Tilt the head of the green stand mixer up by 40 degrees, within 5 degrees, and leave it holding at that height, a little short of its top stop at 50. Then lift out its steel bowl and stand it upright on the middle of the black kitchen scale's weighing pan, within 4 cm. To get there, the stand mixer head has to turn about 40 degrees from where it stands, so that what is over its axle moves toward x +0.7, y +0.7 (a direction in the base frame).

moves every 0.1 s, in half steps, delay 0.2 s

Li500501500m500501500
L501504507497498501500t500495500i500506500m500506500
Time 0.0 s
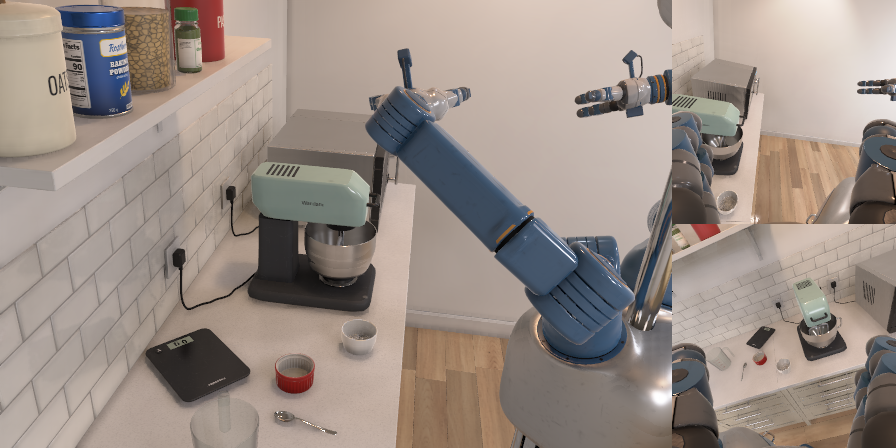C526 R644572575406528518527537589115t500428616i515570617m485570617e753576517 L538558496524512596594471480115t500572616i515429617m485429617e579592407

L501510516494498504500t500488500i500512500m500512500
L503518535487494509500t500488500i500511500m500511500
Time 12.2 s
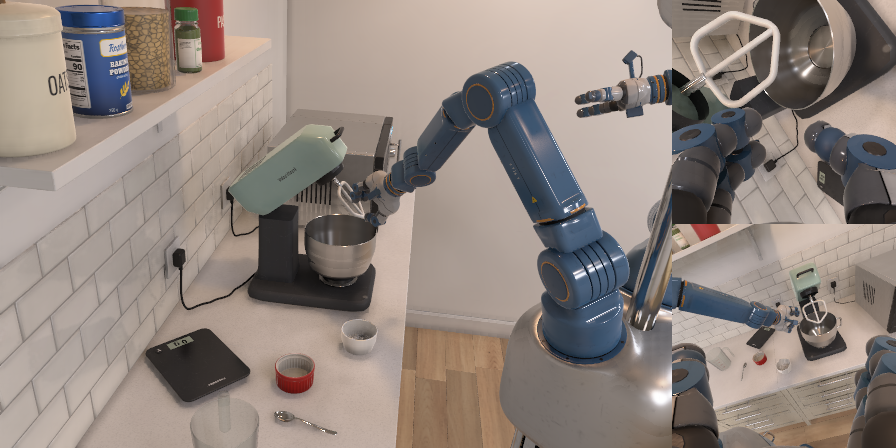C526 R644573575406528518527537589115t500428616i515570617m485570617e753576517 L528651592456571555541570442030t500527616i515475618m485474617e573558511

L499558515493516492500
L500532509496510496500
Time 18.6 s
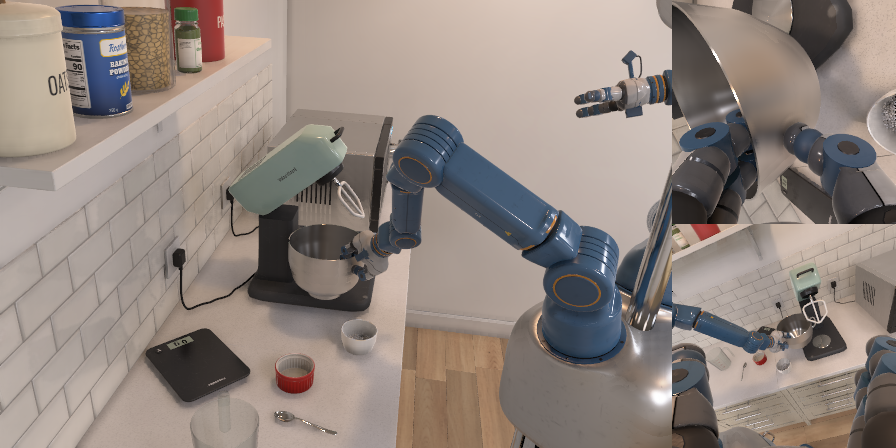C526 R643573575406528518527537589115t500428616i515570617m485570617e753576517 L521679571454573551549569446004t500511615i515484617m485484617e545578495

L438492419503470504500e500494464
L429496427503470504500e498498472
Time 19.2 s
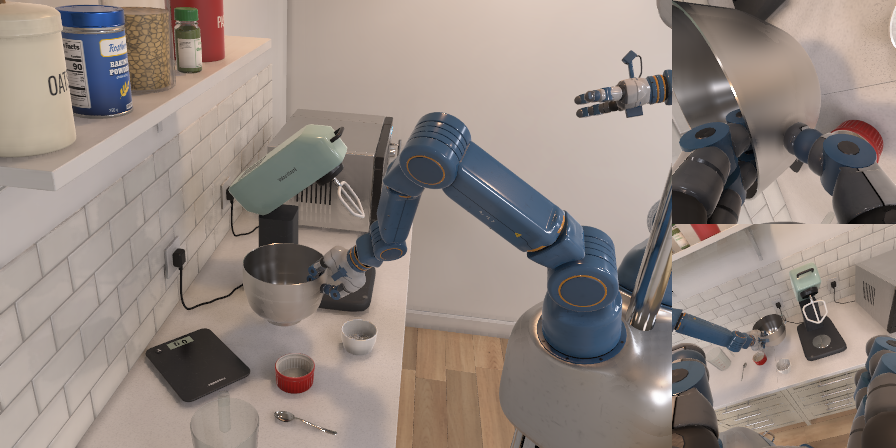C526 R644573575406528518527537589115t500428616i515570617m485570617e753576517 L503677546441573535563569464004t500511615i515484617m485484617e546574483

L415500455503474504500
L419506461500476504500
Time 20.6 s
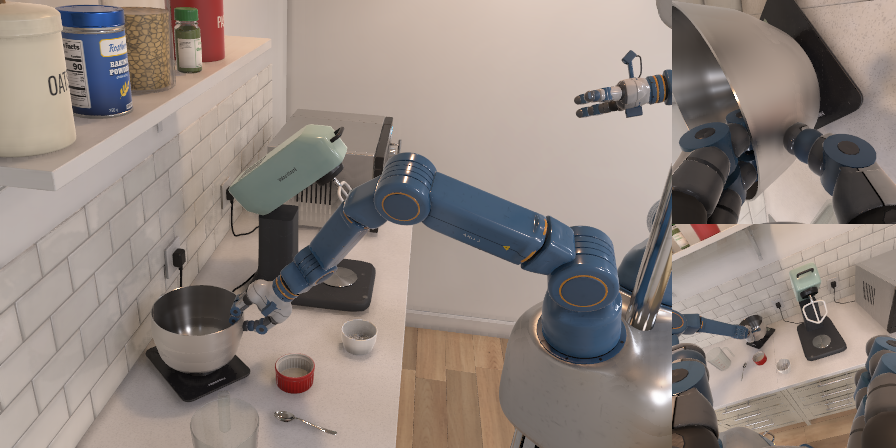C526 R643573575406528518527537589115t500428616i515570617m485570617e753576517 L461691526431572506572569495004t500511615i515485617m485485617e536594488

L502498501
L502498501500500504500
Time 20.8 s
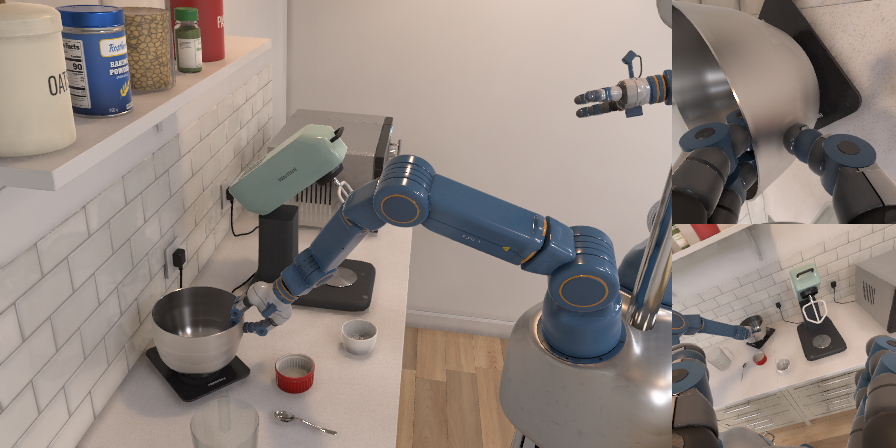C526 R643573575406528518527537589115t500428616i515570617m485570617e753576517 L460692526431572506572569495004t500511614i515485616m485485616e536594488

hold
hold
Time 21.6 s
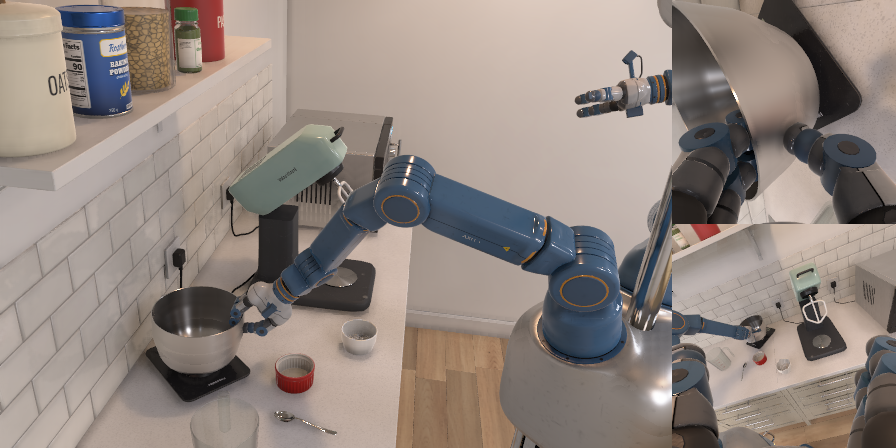C526 R644573575406528518527537589115t500428616i515570617m485570617e753576517 L460692526431572506572569494005t500511614i514484617m485484617e536595488

Lt500509500i500495499m500494499
Lt500515501i501488499m500488499
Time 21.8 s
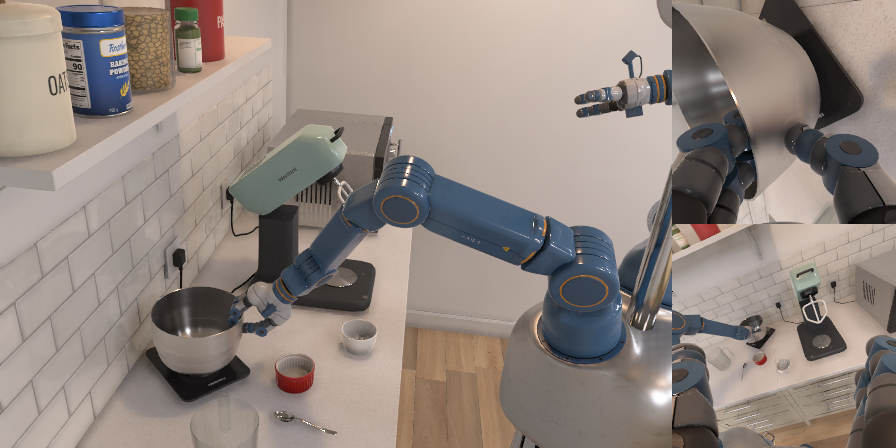C526 R644573575406528518527537589115t500428616i515570617m485570617e753576517 L460692526430572506571570494007t500512614i514482617m485482617e536595488

Lt500515501i501485499m500482499
Lt500513501i501486500m500488501
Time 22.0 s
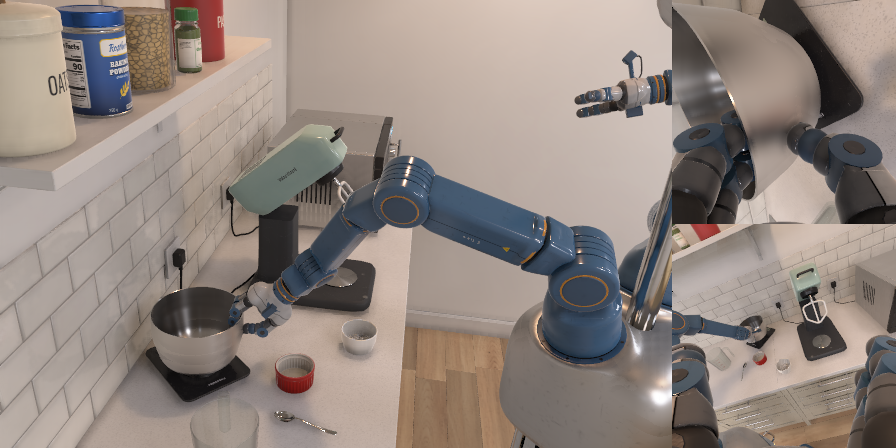C526 R644573575406528518527537589115t500428616i515570617m485570617e753576517 L460692526430571506571570494012t500515614i514480617m485481617e536595488

Li500494501m500495501
Li500500501m500501501
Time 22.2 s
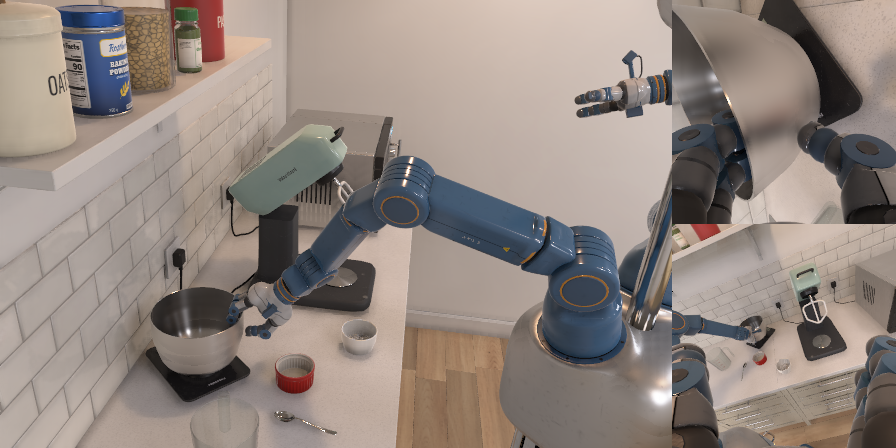C526 R644573575406528518527537589115t500428616i515570617m485570617e753576517 L461692526430571506571570494028t500524615i515474616m485473616e536595488

hold
hold
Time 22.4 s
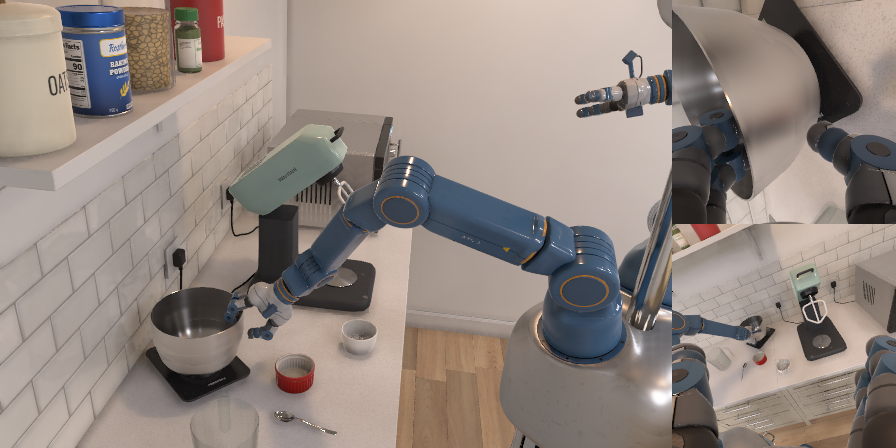C526 R644573575406528518527537589115t500428616i515570617m485570617e753576517 L461692526430571506571570494040t500530616i515467616m485467617e536595488

hold
hold
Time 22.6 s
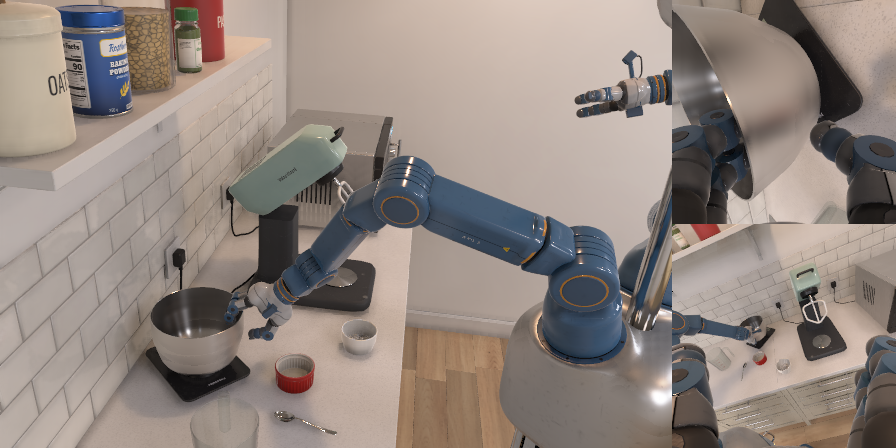C526 R644573575406528518527537589115t500428616i515570617m485570617e753576517 L461692526430571506571570494041t500532616i515468617m485469617e536595488

L500498500
hold
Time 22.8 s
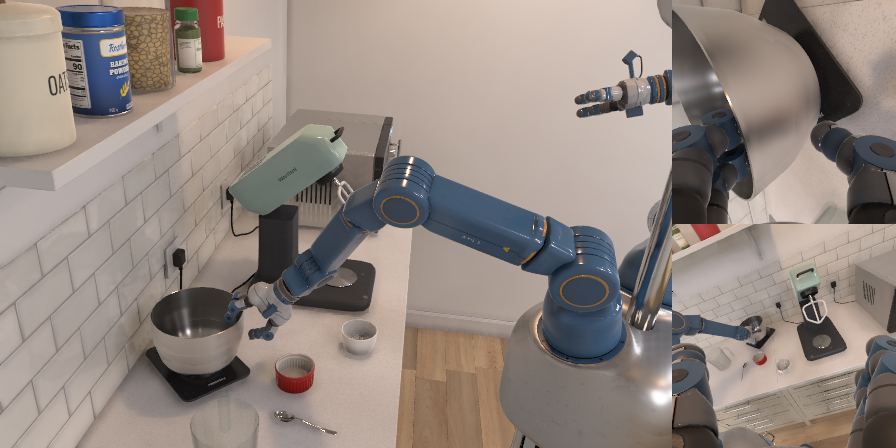C526 R644573575406528518527537589115t500428616i515570617m485570617e753576517 L461692526430571506571570494040t500532616i515469617m485469617e536595488

L500494500
L503484499
L507474499
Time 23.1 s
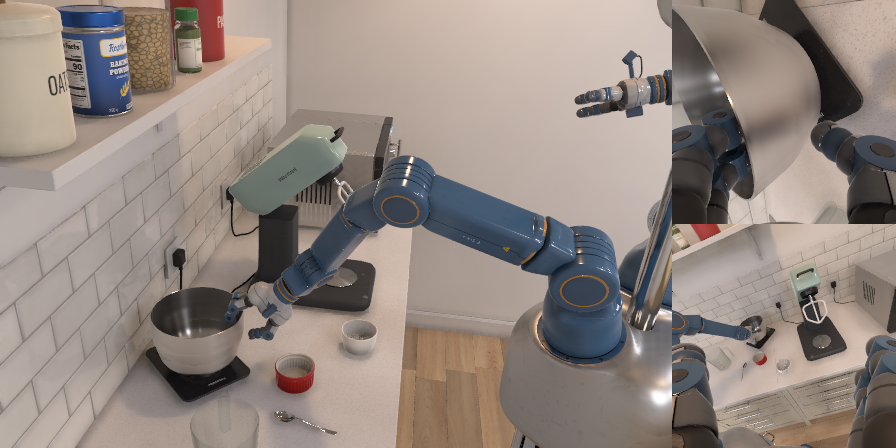C526 R644573575406528518527537589115t500428616i515570617m485570617e753576517 L461692526430571506571570494040t500532616i515469617m485469617e536595488

L512460499
L516450499
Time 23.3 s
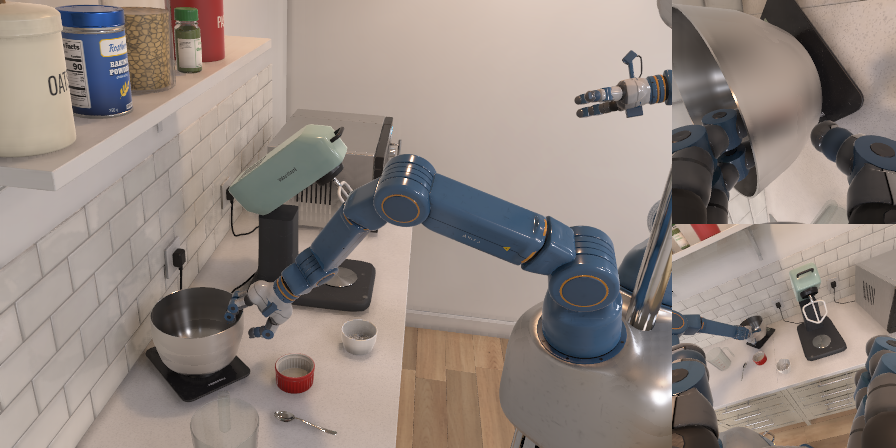C526 R644573575406528518527537589115t500428616i515570617m485570617e753576517 L461691526430571506571570494040t500532616i515469617m485469617e536594488

L526440497
L538436496
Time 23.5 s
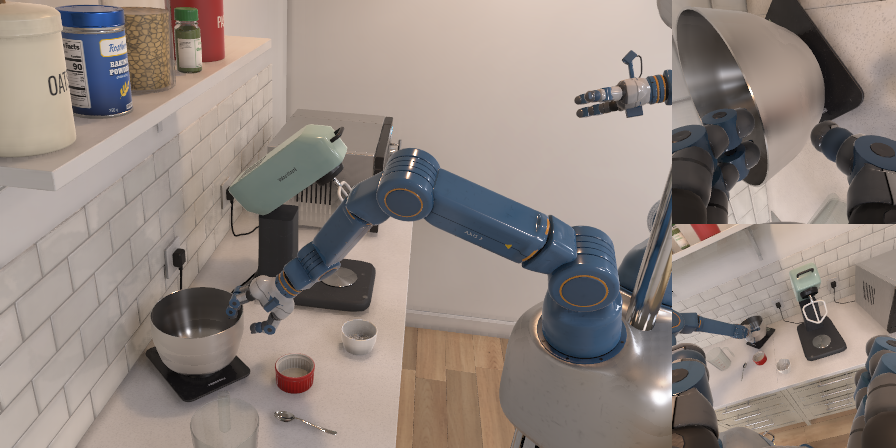C526 R644573575406528518527537589115t500428616i515570617m485570617e753576517 L462686526430571506571570494040t500532616i515469617m485470617e537590487

L547432496
L547434495
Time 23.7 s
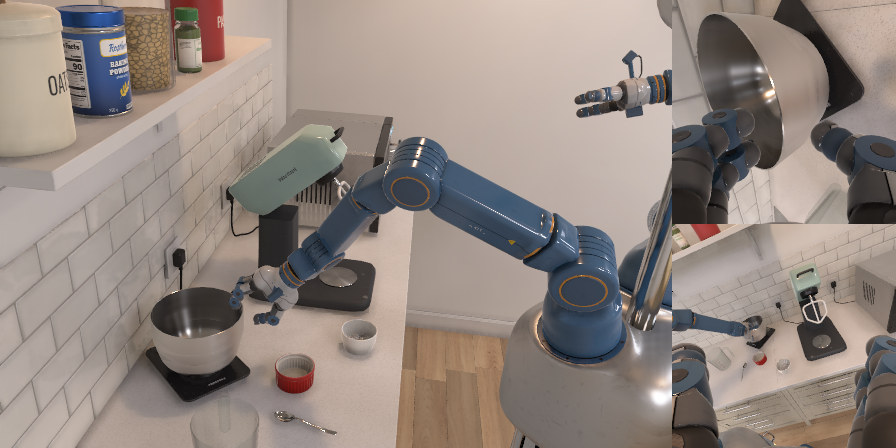C526 R644573575406528518527537589115t500428616i515570617m485570617e753576517 L464682526430571506571570494040t500532616i515469617m485470617e540584486

L538450496
L523468498
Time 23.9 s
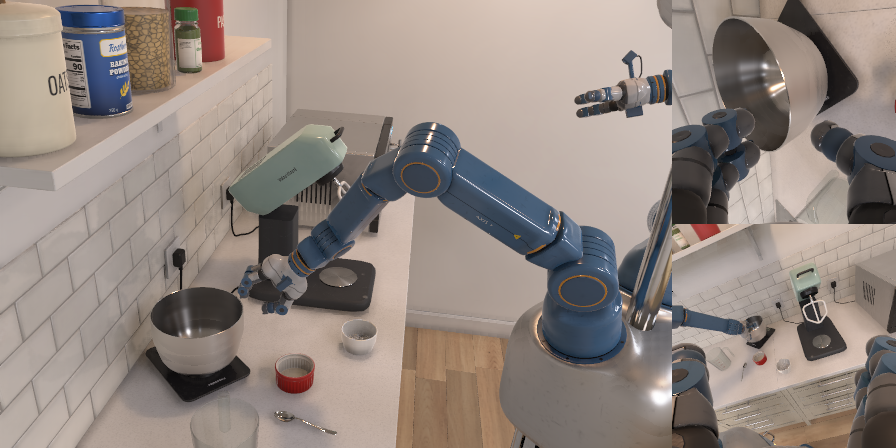C526 R644573575406528518527537589115t500428616i515570617m485570617e753576517 L470672525430571506571570494040t500532616i515469617m485470617e544577484

L512486499
hold
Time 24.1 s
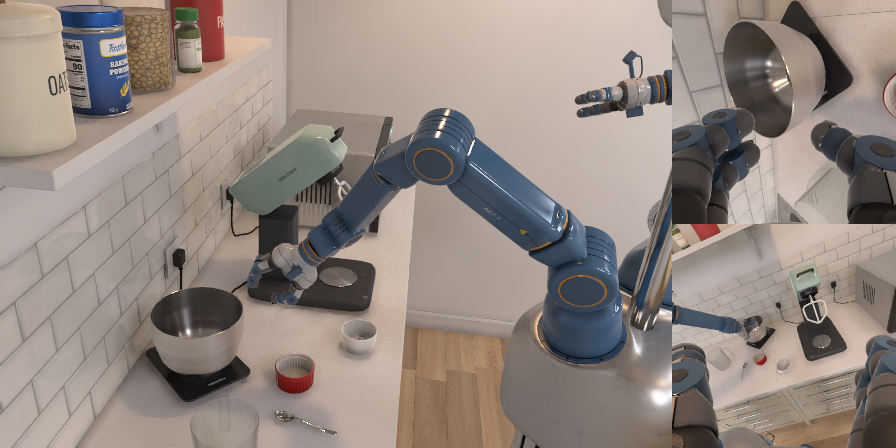C526 R644573575406527518527537589115t500428616i515570617m485570617e753576517 L473667525430571506571570494040t500532616i515469617m485470617e548571482

hold
hold
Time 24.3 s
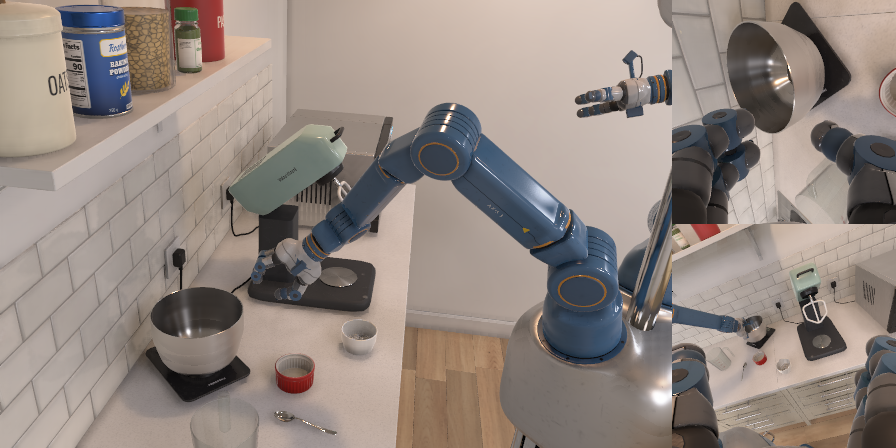C526 R644573575406528518527537589115t500428616i515570617m485570617e753576517 L475664525430571506571570494040t500532616i515469617m485470617e549570482

hold
hold
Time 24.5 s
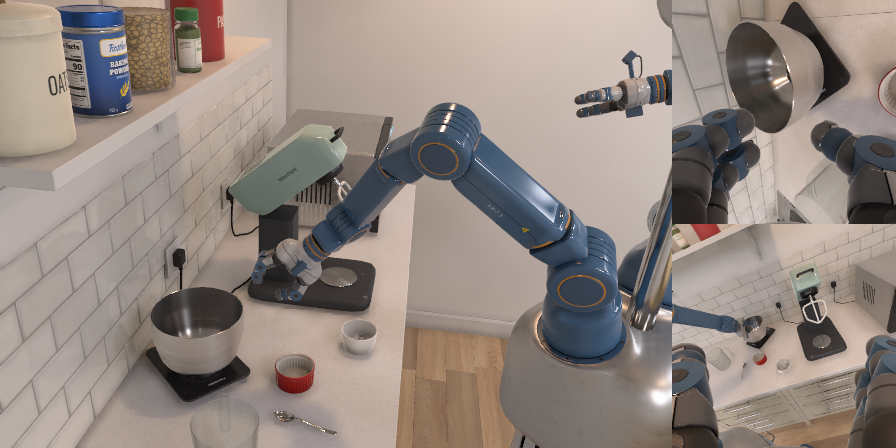C526 R644573575406528518527537589115t500428616i515570617m485570617e753576517 L475665525430571506571570494040t500532616i515469617m485470617e549570482

hold
hold
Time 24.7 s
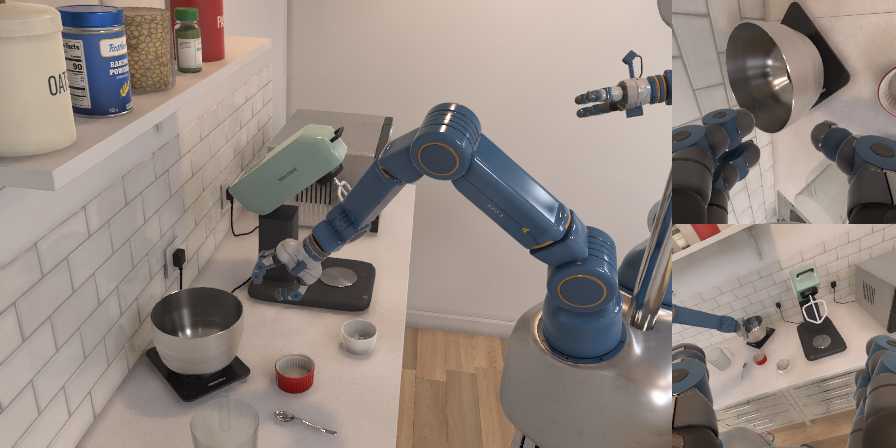C526 R644573575406528518527537589115t500428616i515570617m485570617e753576517 L476665525430571506571570494040t500532616i515469617m485470617e549570482

hold
hold
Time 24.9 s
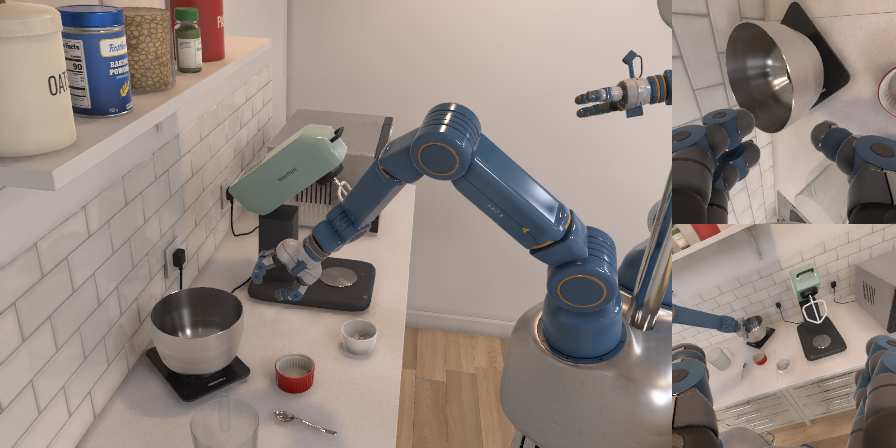C526 R644573575406528518527537589115t500428616i515570617m485570617e753576517 L476665525430571506571570494040t500532616i515469617m485470617e549570482

hold
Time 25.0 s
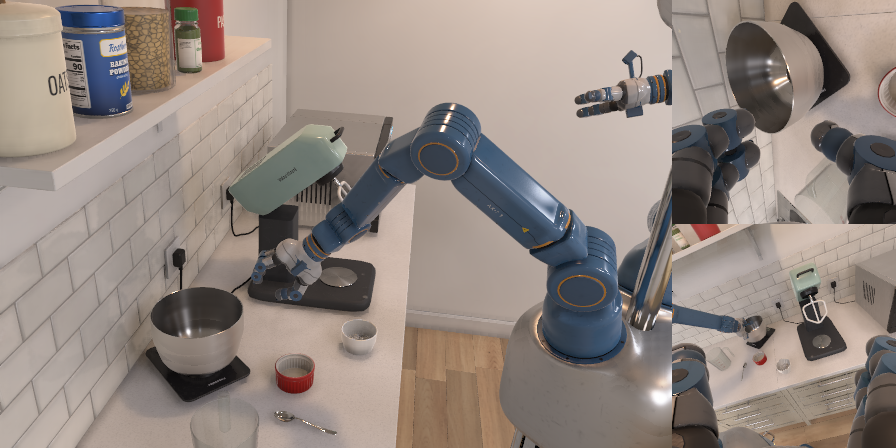C526 R644573575406528518527537589115t500428616i515570617m485570617e753576517 L475665525430571506571570494040t500532616i515469617m485470617e549570482

hold
hold
hold
L500498500
done
